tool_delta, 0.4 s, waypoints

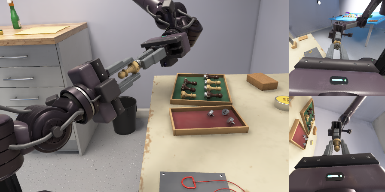R -38 156 464, 61 -16 78, -34 -94 8, 26. L -14 153 492, -61 16 -78, -75 22 63, 19. Camera 350, -2 43 90, 100 5 0

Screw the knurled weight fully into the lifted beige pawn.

R501499501501500507474 L501499500500500508494
